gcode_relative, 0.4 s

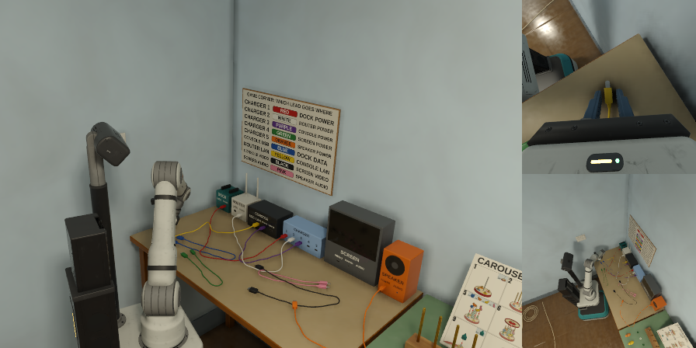R 201 490 17, -42 9 -90, 19 98 1, 26. Base. Camera -265 -1194 970, 46 81 -36, 87 -49 3

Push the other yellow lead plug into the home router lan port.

G91 G1 X8.3 Y-1.3 Z19.5 A-0.2 B0.0 C0.0 S26.6
